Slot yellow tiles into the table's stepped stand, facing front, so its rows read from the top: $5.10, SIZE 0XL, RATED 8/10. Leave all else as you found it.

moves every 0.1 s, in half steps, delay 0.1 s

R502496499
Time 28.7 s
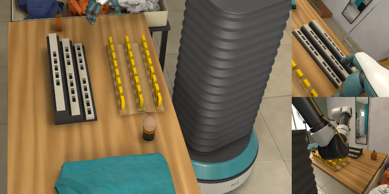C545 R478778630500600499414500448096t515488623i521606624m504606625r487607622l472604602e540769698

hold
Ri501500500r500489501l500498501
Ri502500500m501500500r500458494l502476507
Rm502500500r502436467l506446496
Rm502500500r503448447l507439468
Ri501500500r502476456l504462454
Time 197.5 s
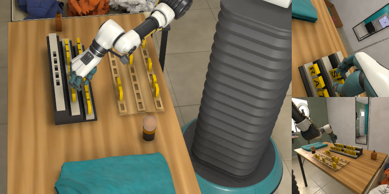C545 R463803562482598512436497423021t515529624i524565625m507565625r490541565l478540558e544757631

R552504518504398507500l500499501
R550506518503400510500
R550506518500402508500
R550506518498402509500
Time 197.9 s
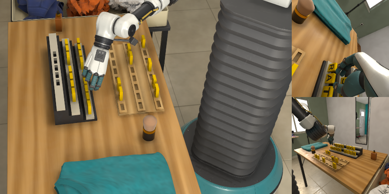C545 R474805565472596497505498400021t515529624i524565625m507565625r490540566l479539560e539754648

R548504519496400507500
R546504519496400507500
R546506519495398505500
R548508519493392506500
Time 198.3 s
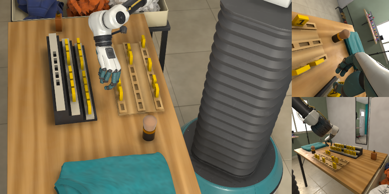C545 R484807568475594476569500427021t515529624i524565625m507565625r490540566l479539560e532748651

R548510517490392503500
R543514516492400502500
R536518511494420500500
R525516508498448499500
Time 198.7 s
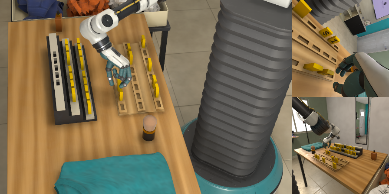C545 R493809572497591458600501494021t515529624i524565625m507565625r490540566l479539560e531748638

R514508505499476498500
hold
hold
hold
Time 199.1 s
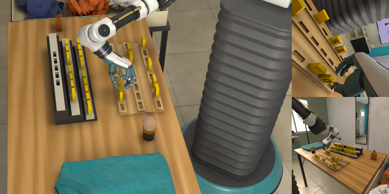C545 R497812573508590457598500518021t515529624i524565625m507565625r490540566l479539560e531748630

R500506500501500502500
R498516501501498502500t500505500i500496500m500495500
R501524502
R502524501i500496500m500495500
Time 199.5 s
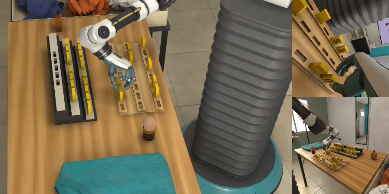C545 R496814573508590457598500519020t515530624i524564625m507564625r490540566l479539560e531747628

R502518501t500504500i500496500m500495500
R502508501t500504500i500496500m500495500
R502502501t500504500i500496500m500494500
Rt500499500i500495500m500500499
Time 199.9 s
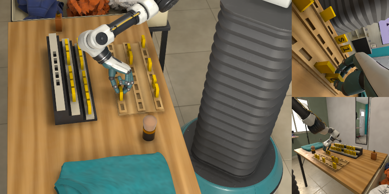C545 R496818573508590457598500519009t515534625i524559625m507558626r490540566l479539560e532747625

Rt500505498i500499499m499498498
Rt501510497i499498499m499496498r500500498l500501498
Rt502516495i499497498m499493497r500500497l501500497
R504488501i499495498l501501497
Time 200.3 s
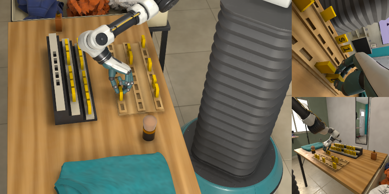C545 R496819573508590457598500519008t515535624i524558625m506557625r490540566l479539559e532747624

R502476501t501513496i499494498r500500497l501501497
R497450505500506500500t501512496r500500497
R490426509500516500500l500500498
R474414521500542500500r500500497l500500498
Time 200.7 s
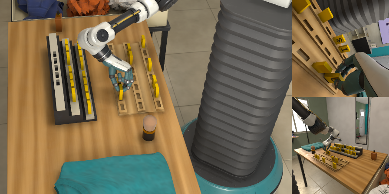C545 R496814573507590457598500517006t515536624i524558625m506557625r490540562l479540555e531747628

R460418531498568501500
R448438538498586499500r500500497l500501498
R442458538498594499500
R437470537498596499500
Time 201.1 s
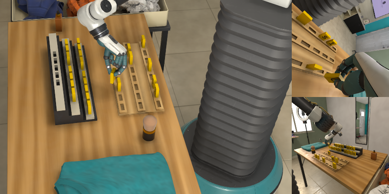C545 R489800577492590458599501483006t515536624i524558625m506557625r491540559l479540554e525741654

R435474535498598501500r499501499l500501498
R442478532498588501500
R451482525499574502500
R454484522499566502500r500501499
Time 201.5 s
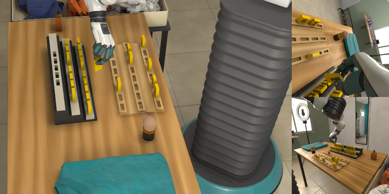C545 R475795586467590472566500425006t515536624i524558625m506557625r490540557l479541552e522725675

R456484520499562502500
R457484519499560502500
R457484519499560502500r500502499
R454484522499566502500
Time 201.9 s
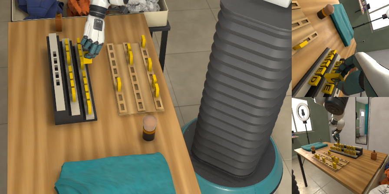C545 R464791591458590492520500402006t515536624i524558625m506557625r490541556l478542551e522722680

R449482526499572502500
R443480527501578502500
R434480532501588502500
R423480537501600502500
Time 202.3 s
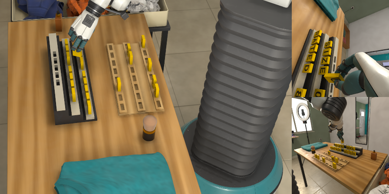C545 R453788597458590512471500404006t515536624i524558625m506557625r490543556l478542551e526730678

R423494537501600502500
R430512535501592502500
R445536529502576501500
R455550524502564501500
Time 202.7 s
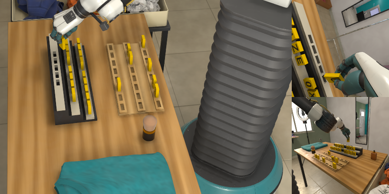C545 R438787606475590535417499444006t515536624i524558625m506557625r490543556l478542551e529744657

R473544515502542501500
R487526507502522501500
R499510504502510501500
R502502501
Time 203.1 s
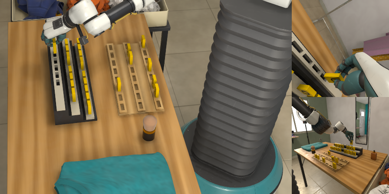C545 R431796609487590542404499474006t515536624i524558625m506557625r490543556l478542551e529746639

hold
Rt500512496i498493498m500494498
hold
R502500499499498498500
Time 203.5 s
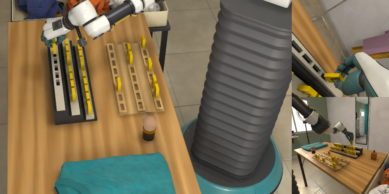C545 R431797609488589543403498475006t515536624i524558625m506557625r490543556l478542551e529746637

R502504499
R500506500499498498500
R502506499
R502504499
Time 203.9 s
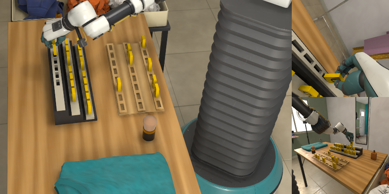C545 R431798609488590543403500474006t515536624i523558625m506557626r490543556l478542551e529746637

R504506499
R504506499
R504506501
R502506501
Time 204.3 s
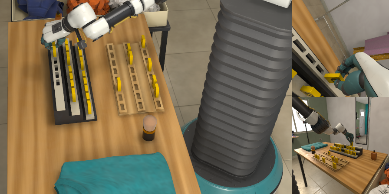C545 R431800609488590543403500474006t515536624i523558625m506557626r490543556l478542551e529746635

R502506501
R502504501
hold
hold
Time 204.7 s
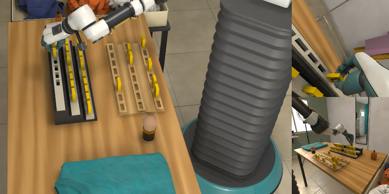C545 R431802609488590542403500474006t515536624i523558625m506557626r490543556l478542551e529746635

hold
R504496499t500507498i500496498m500496498
R504498499t500501500i500499500m500499500
Rt500498500i500502500m500502500
R502496501t500497500i499504500m500504500
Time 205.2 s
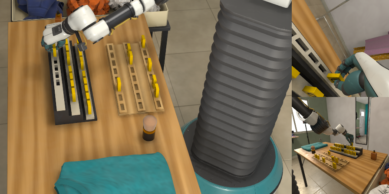C545 R431802609488590542403500474007t515536624i523558625m506557626r490543556l478542551e529746634

Rt500496500i500505500m500505500
R502492501i500504500
R502486501m500503500r500498504l500499504
R504476501t500498500i500502500m500503499r500499504l500499503
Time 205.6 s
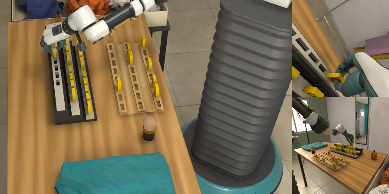C545 R431802609488590542403500474016t514531625i523563626m506562626r490543556l478542551e529746635

R506452500500498500500r500498507l501498506
R510430497500492500500i501501500l500500503
R523428494500482500500t501499500r500500504l500500503
R541442491499468498500r500500502l500500502
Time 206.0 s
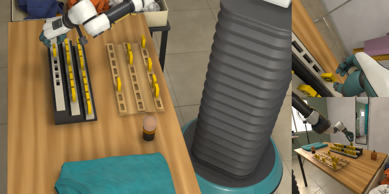C545 R431794609487590542404500472020t514530624i523565626m506565625r490541562l479540556e528746640

R559468487499454498500r500500502
R570492482498444499500
R579512479498436499500r500499502l500500501
R587520477498428499500
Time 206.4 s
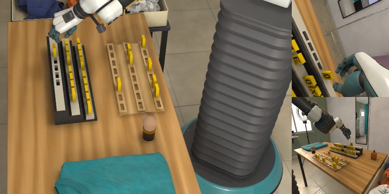C545 R441787606476590536417500445021t515529624i524565625m506565625r490541565l478540558e529744660

R595524475499418496500
R604526471498412494500l501499501
R604526471498410494500
R600526472499414496500
